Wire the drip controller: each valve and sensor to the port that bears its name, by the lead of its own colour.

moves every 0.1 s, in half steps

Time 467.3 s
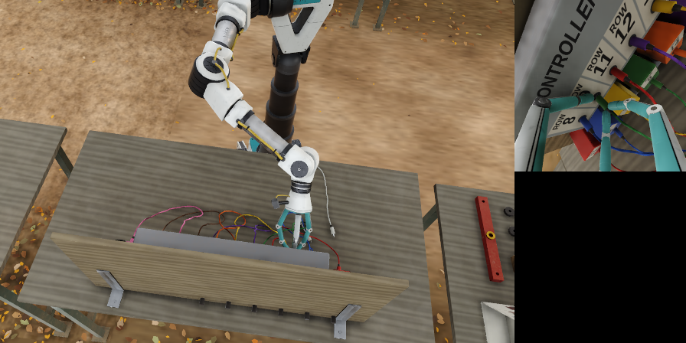C558 R540795362493573432507568573028t500481699i505519697m490519700e476709457

Rt500498500
Rt500497500
R489496473
R487492474
R486490473
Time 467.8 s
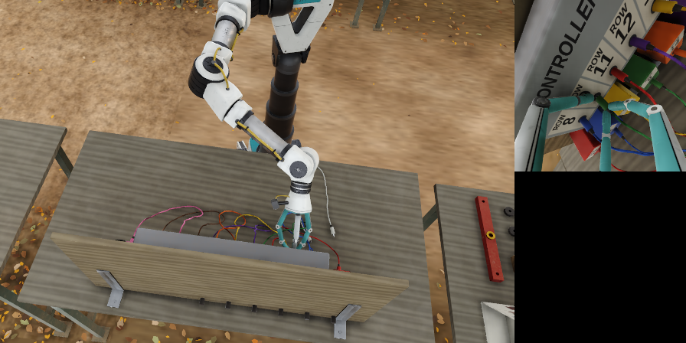C558 R540795362494573432507568573028t500481699i505520697m489520700e476709457

R485490474
hold
hold
hold
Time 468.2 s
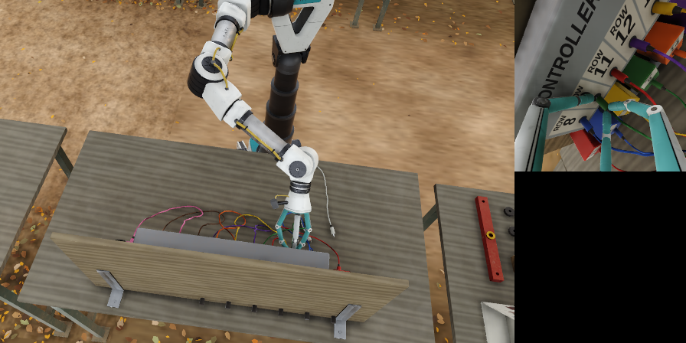C558 R540795362494573432507568573027t500482698i505519697m489520700e475709457

hold
Rt500495503
Rt500492504
Rt500489505
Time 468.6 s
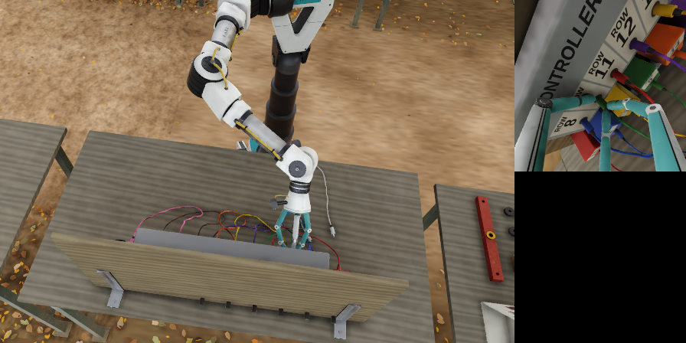C558 R539794361494573432507568573024t500484699i505517697m489518700e475709457

R494500482t500485505
R497504490t500482504
R500510500t500479503
R502512506
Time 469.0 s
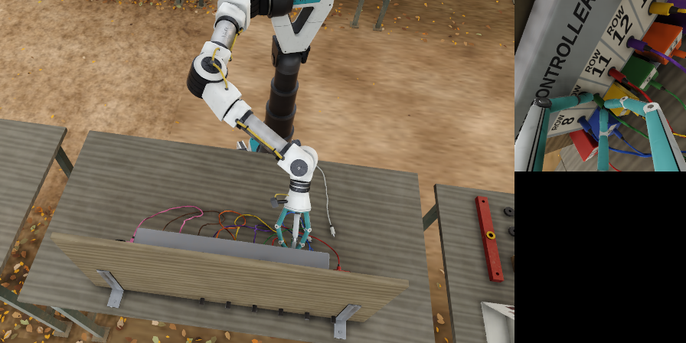C558 R539795363493572431507569572020t500477701i505510697m490512700e475709457

R506512511
R507510515
R507508515
R507506512t500511497
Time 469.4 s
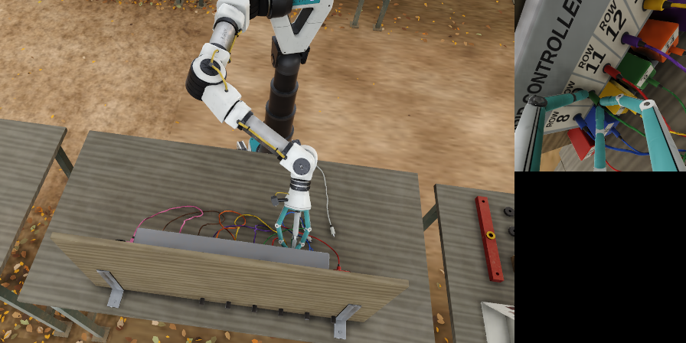C558 R540797364493571430508570571019t500469702i506502697m491504699e475710457

Rt500521495i487501496m514500496
Rt500527492
Rt500506499
Rt500494502m514500495
